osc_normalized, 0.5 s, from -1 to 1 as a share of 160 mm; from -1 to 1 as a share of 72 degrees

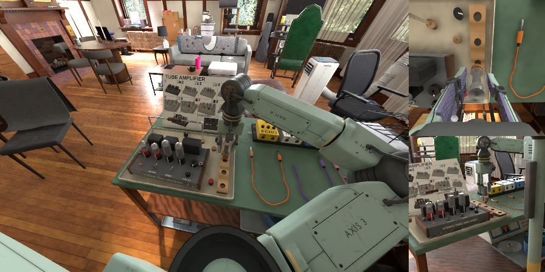R 614 59 123, 0 0 -100, 13 -99 0, 40. Base. Camera 234 26 536, 69 23 -69, 32 -95 0

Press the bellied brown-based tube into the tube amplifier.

[-0.423, 0.464, 0.302, 0.002, -0.001, 0.516, 0.54, 0.000, 0.000, 0.000]
